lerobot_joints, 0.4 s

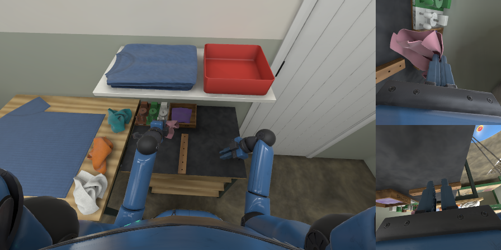R joints 12 2 110 41 -115 -85, 430 -157 89, 0 60 -80, -100 0 0, 15. L joints -11 -8 127 -7 -61 -83, 546 151 184, 85 -6 -53, 52 -4 85, 3. Torso joints 619. Head 3 54. Camera 103 4 794, 58 3 -81, 5 -100 0
{"right_j1.pos": 12.3, "right_j2.pos": 2.0, "right_j3.pos": 110.3, "right_j4.pos": 40.6, "right_j5.pos": -114.9, "right_j6.pos": -85.4, "right_grip.pos": 16, "left_j1.pos": -10.8, "left_j2.pos": -8.1, "left_j3.pos": 127.3, "left_j4.pos": -6.8, "left_j5.pos": -61.3, "left_j6.pos": -83.3, "left_grip.pos": 4, "t1.pos": 618.6, "pan.pos": 2.9, "tilt.pos": 54.4}

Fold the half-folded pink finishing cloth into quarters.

{"right_j1.pos": 12.3, "right_j2.pos": 2.0, "right_j3.pos": 110.3, "right_j4.pos": 40.6, "right_j5.pos": -114.9, "right_j6.pos": -85.4, "right_grip.pos": 16, "left_j1.pos": -12.3, "left_j2.pos": -8.3, "left_j3.pos": 128.5, "left_j4.pos": -9.6, "left_j5.pos": -58.0, "left_j6.pos": -80.4, "left_grip.pos": 0, "t1.pos": 618.6, "pan.pos": 3.1, "tilt.pos": 54.4}
